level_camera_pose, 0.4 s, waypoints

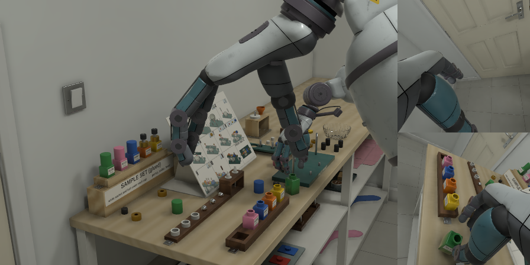R 298 632 1542, 0 100 0, -86 0 -51, 49, tips 21 23 153, 33 93 155, 9 93 155. L 50 215 595, 0 100 0, 100 0 -3, 119, tips 21 14 152, 30 -130 154, 6 -130 154. Base. Camera 733, -1 31 95, 100 3 0
R575658636500600500414500449049t500500500i500500500m500500500 L512554399500600500600500497119t500500500i500500500m500500500 B500500500

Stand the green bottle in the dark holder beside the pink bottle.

R575669636500600500414500448049t500501500i500499500m500499500
